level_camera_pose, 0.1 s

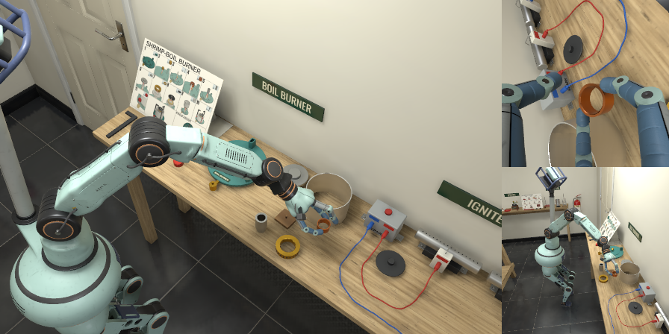R 226 1178 769, 72 63 -28, -59 77 24, 49, tips 0 -39 147, 23 15 148, -29 13 148. Base. Camera 1330, 0 76 64, 100 0 0
R556795442572563472441577524049t500500500i500500500m500500500 B500500500

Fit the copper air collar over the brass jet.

R550790454573563474441577522034i489497496m510498497
